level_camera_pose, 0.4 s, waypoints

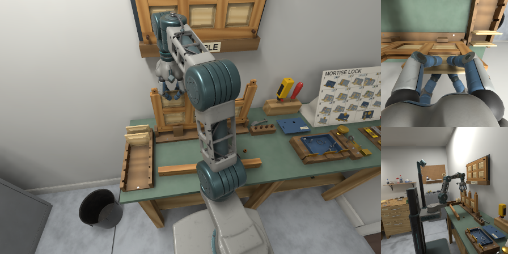R -76 436 568, 0 100 0, -80 0 60, 22, tips 0 -20 156, 20 0 157, 0 21 157, -21 0 157. Base. Head -9 49. Camera 655, 0 75 66, 100 0 0
R481609392500600500420500560022t500500500i500500500m500500500r500500500 B500500500 E500500

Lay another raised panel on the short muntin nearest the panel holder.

R481609392500600500420500559030t500495500i505500500m500505500r495500500
